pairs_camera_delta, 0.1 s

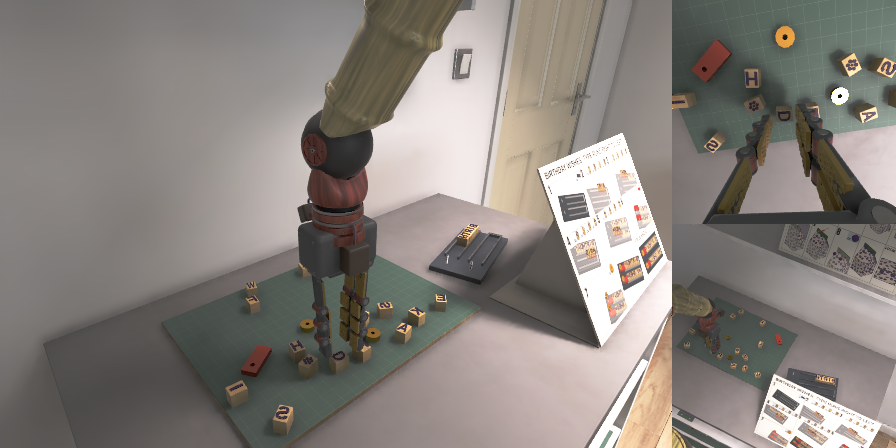R 4 161 574, 1 91 41, 83 -23 50, 31. Base. Camera 445, -1 -91 -40

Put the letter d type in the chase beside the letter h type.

position x=+0 y=+5 z=+2 | base forward=+0 left=+0 turn_left=+0.0
